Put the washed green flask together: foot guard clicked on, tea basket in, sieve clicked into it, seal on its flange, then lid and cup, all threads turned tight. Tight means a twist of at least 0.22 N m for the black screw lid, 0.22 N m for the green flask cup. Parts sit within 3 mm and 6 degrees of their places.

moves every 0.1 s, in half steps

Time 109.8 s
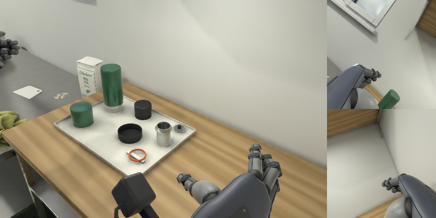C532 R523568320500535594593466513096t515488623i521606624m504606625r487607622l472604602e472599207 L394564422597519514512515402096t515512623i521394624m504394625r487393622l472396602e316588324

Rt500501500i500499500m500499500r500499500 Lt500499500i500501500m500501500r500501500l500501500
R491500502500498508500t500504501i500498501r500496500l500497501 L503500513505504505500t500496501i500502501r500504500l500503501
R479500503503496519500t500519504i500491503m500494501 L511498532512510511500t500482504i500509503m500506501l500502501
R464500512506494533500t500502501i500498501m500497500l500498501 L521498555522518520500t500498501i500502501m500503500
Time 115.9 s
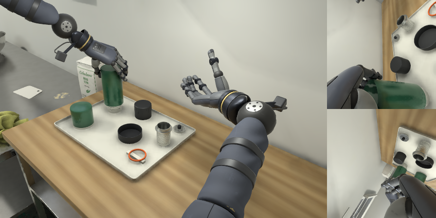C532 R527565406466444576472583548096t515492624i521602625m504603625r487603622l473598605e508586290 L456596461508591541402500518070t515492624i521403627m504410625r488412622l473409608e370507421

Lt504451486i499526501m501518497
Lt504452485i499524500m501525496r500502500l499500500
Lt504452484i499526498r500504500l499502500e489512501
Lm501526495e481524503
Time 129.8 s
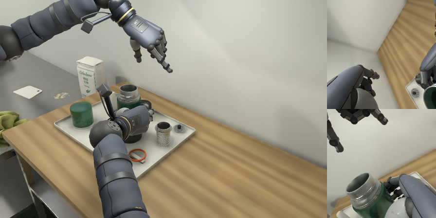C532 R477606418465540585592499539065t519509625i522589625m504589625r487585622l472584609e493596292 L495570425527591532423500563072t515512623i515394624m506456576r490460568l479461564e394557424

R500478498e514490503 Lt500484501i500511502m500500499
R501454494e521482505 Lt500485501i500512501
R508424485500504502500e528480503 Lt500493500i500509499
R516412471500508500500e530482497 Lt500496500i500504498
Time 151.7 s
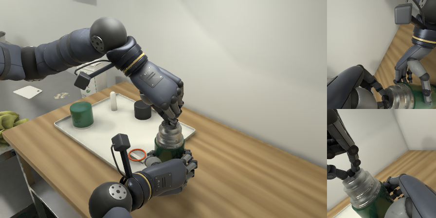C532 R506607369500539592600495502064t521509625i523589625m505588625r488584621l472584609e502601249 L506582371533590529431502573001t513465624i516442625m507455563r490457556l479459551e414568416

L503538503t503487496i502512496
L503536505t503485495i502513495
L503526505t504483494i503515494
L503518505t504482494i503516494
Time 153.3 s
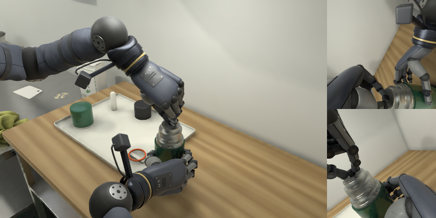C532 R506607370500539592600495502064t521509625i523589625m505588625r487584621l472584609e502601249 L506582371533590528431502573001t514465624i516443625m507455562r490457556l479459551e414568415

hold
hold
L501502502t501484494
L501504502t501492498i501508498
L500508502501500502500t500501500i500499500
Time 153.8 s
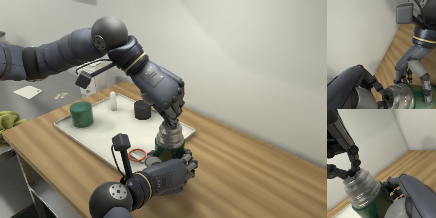C532 R506607370500539592600495502064t521509625i523589625m505588625r487584621l472584609e502601249 L507582371533590528431502573001t514465624i516442625m507455562r490457556l479459551e414568415

Lt500502500i500498500
L501504502t500503500i500497500
L501486502t500504500i500496500
L498464500500502502500t500508500i499491500m500501503r500501502l500501502
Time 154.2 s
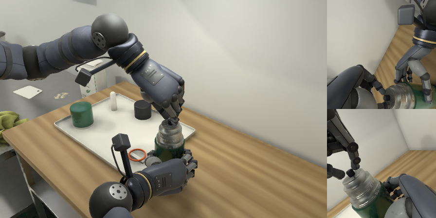C532 R506607370500539592600495502064t521509625i523589625m505588625r487584621l472584609e502601249 L506580372532590529432501573007t514469625i516439625m507455562r490457556l479459551e415567416

L477448484498510501500t501515500i499483500m500501504r500503504l501503503
L452448469500520502500t501522500i499477500m499501509r500502506l500502505
L424470473500526502500m499501507r500501504
L413496486500528502500i500491500m500500506l500500503
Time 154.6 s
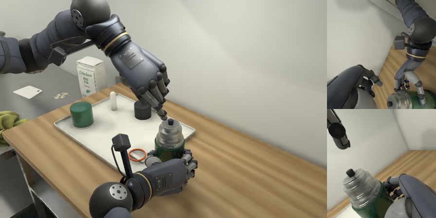C532 R506607370500539592600495502064t521509625i523589625m505588625r487584621l472584609e502601249 L494571366535591524443501582038t515490625i515416625m506457571r490460562l478461556e413563418

L415532509499530504500m500500504r500500502
L427560529499530504500r500500502l501500502
L444578543499530504500r500500502
L460584552499530504500r500500502l500500502
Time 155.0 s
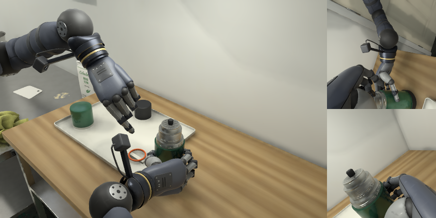C532 R506607370500539592600495502064t521509625i523589625m505588625r487584621l472584609e502601249 L480584372538591515463500593041t515492624i515415626m506457574r490459564l479461558e392567421

L475586558499530504500r500500502
L487588559499530504500
L499590560499528504500
L510588560500524502500
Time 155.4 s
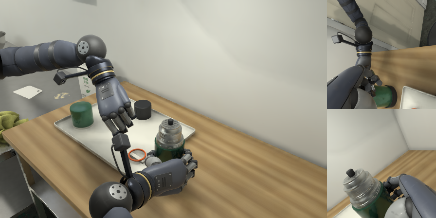C532 R506607370500539592600495502064t521509625i523589625m505588625r487584621l472584609e502601249 L478603385538592506483500599041t515492624i515415626m506457574r490460566l478461560e383570419

L519578556500514502500
L525566548
L526550537
L522534526
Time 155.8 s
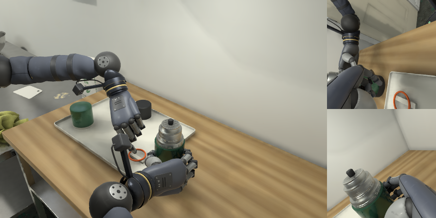C532 R506607370500539592600495502064t521509625i523589625m505588625r487584621l472584609e502601249 L482616394537593504487501599041t515492624i515415626m506457574r490460566l478461560e386575417

L513518516502500499500
hold
hold
hold
Rt499552483r501493500 L502500500
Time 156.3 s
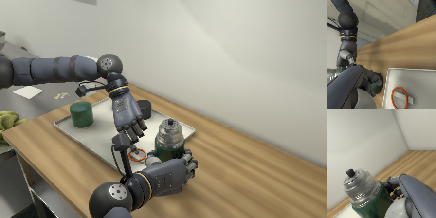C532 R506607370500539592600495502064t521509625i523589625m505588625r487584621l472584609e502601249 L483617395538592505487500599041t515492624i515415626m506457574r490460566l478461560e388575417

L502502500
L502510500
L502518500
L502528500
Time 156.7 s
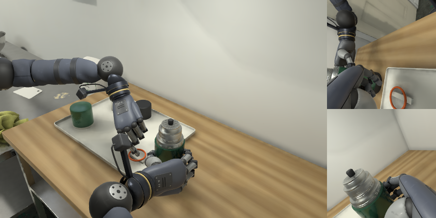C532 R506607370500539592600495502064t521509625i523589625m505588625r488584621l472584609e502601249 L483619395538592505487500599041t515492624i515415626m506457574r490460566l478461560e388576416

L502536500498500501500
L502538500
L501534502500500500500
L501526504
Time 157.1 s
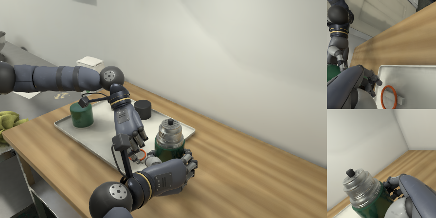C532 R506607370500539592600495502064t521509625i523589625m505588625r488584621l472584609e502601249 L484627395538593505487500599041t515492624i515415626m506457574r490460566l478461560e388578415

L500518506
L501510504
hold
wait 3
Lt501493500
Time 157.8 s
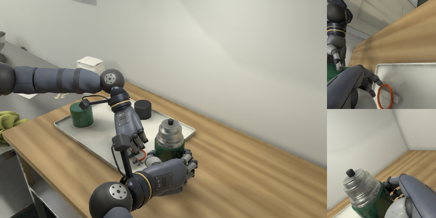C532 R506607370500539592600495502064t521509625i523589625m505588625r488584621l472584609e502601249 L484628396538593505487500599041t515492624i515415626m506457574r490460566l478461560e388579414

Lt502490500
Lt501491500
hold
hold
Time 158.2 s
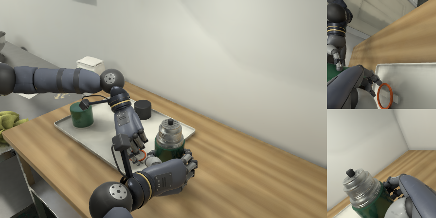C532 R506607370500539592600495502064t521509625i523589625m505588625r488584621l472584609e502601249 L484628396538593505487500599032t516483625i515415626m506457574r490460566l478461560e388579414

hold
hold
Lt500499500
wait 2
L495482495
L487462486
L479444470
